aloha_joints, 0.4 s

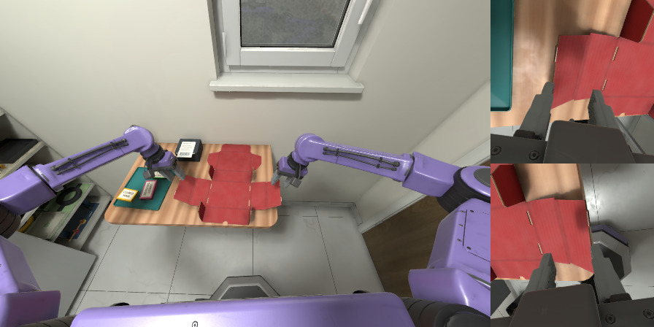R joints 96 53 73 108 -61 -75 79, 489 -156 116, 3 27 -96, -10 -96 -27, 45. L joints 95 57 74 92 -49 -84 48, 533 262 115, -3 -27 -96, -10 -96 27, 45. Torso joints 722. Base. Camera 127 -3 674, 64 -3 -77, -4 -100 0
[1.657, 1.002, 1.285, 1.604, -0.855, -1.465, 0.842, 0.48, 1.670, 0.924, 1.280, 1.877, -1.064, -1.311, 1.374, 0.48, 0.722, 0.000, 0.000, 0.000]

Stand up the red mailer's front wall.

[1.657, 0.979, 1.287, 1.614, -0.871, -1.477, 0.791, 0.78, 1.671, 0.911, 1.280, 1.898, -1.076, -1.327, 1.319, 0.91, 0.722, 0.000, 0.000, 0.000]
